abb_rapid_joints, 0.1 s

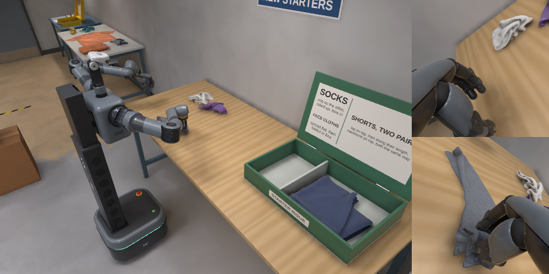R joints 44 83 -57 135 76 -43 5, 462 -135 44, -1 0 -100, 51 86 -1, 1, tips 17 44 121, 25 61 124, 6 61 124, -13 55 121. L joints 74 118 -77 139 73 -51 56, 494 342 184, 0 0 -100, -100 -8 0, 47, tips 16 -15 124, 26 -78 125, 6 -78 124, -15 -78 121. Torso joints 568. Base. Camera -363 -1563 1076, 48 67 -56, 79 -61 -6
T_ROB_R: MoveAbsJ [43.9,83.2,-57.5,135.4,75.9,-42.6,4.7], vmax, fine, tool0;
T_ROB_R: g_MoveTo 0.5;
T_ROB_R: Set_thumb [17.5,43.8,120.6];
T_ROB_R: Set_index [24.8,60.8,124.4];
T_ROB_R: Set_middle [5.6,60.9,124.4];
T_ROB_R: Set_ring [-13.3,55.1,121.4];
T_ROB_L: MoveAbsJ [74.4,117.6,-76.8,139.4,72.7,-50.8,56.4], vmax, fine, tool0;
T_ROB_L: g_MoveTo 46.7;
T_ROB_L: Set_thumb [16.4,-15.1,123.7];
T_ROB_L: Set_index [26.4,-78.2,124.5];
T_ROB_L: Set_middle [5.6,-78.5,124.5];
T_ROB_L: Set_ring [-15.4,-78.4,121.1];
Set_torso [568.4];
Set_base [0.0,0.0,0.0];

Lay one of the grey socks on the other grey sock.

T_ROB_R: MoveAbsJ [44.5,84.7,-56.3,131.4,86.1,-42.4,-7.4], vmax, fine, tool0;
T_ROB_R: g_MoveTo 0.0;
T_ROB_R: Set_thumb [22.5,74.3,102.5];
T_ROB_R: Set_index [22.7,37.6,114.1];
T_ROB_R: Set_middle [5.6,48.8,119.0];
T_ROB_R: Set_ring [-13.4,55.0,121.4];
T_ROB_L: g_MoveTo 47.2;
T_ROB_L: Set_thumb [16.5,-15.6,123.7];
T_ROB_L: Set_index [26.6,-78.3,124.5];
T_ROB_L: Set_middle [5.6,-78.8,124.5];
T_ROB_L: Set_ring [-15.0,-78.6,121.1];
